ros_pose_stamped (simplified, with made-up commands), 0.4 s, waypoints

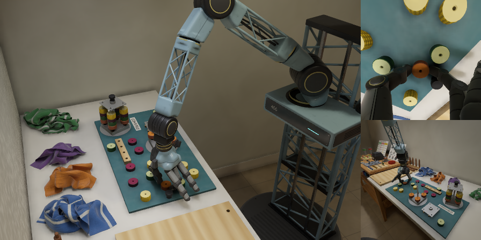R 670 -116 36, -2 1 -100, -34 94 2, 37, tips 0 -32 176, 30 124 158, 0 28 178, -30 123 158. Camera 1274 897 1104, -46 -70 -55, -83 55 0
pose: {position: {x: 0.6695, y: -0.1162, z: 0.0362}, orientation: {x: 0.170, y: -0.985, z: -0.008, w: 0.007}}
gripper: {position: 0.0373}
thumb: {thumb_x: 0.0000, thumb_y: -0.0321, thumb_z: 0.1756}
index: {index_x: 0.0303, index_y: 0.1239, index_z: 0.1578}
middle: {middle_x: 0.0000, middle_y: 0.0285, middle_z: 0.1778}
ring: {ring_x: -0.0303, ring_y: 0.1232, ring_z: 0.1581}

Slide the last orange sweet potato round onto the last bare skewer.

pose: {position: {x: 0.6548, y: -0.1538, z: 0.0804}, orientation: {x: 0.170, y: -0.985, z: -0.009, w: 0.007}}
gripper: {position: 0.0216}
thumb: {thumb_x: 0.0000, thumb_y: -0.0261, thumb_z: 0.1746}
index: {index_x: 0.0303, index_y: 0.1096, index_z: 0.1692}
middle: {middle_x: 0.0000, middle_y: 0.0200, middle_z: 0.1756}
ring: {ring_x: -0.0303, ring_y: 0.1101, ring_z: 0.1682}
